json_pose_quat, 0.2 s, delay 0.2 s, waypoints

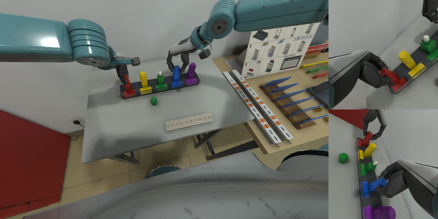R 553 -167 92, 0 -1 -100, 70 71 -1, 21, tips 15 29 124, 24 65 125, 6 65 125. L 553 60 94, 0 1 -100, -100 4 0, 21, tips 15 -28 124, 24 -65 126, 6 -64 125. Base. Camera 186 -16 422, 48 -12 -87, -25 -97 0
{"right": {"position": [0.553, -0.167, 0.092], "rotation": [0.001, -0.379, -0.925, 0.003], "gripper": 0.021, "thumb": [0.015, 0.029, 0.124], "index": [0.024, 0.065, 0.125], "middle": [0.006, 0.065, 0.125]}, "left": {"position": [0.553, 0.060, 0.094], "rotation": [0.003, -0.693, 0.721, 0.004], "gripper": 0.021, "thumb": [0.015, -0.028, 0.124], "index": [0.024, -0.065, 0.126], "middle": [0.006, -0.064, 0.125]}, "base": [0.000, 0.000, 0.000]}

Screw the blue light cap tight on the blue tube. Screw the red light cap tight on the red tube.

{"right": {"position": [0.554, -0.167, 0.093], "rotation": [0.002, -0.644, -0.765, 0.006], "gripper": 0.007, "thumb": [0.018, 0.051, 0.117], "index": [0.022, 0.053, 0.121], "middle": [0.006, 0.054, 0.121]}, "left": {"position": [0.553, 0.061, 0.093], "rotation": [0.001, -0.453, 0.892, 0.007], "gripper": 0.008, "thumb": [0.017, -0.052, 0.117], "index": [0.022, -0.052, 0.122], "middle": [0.006, -0.053, 0.121]}}
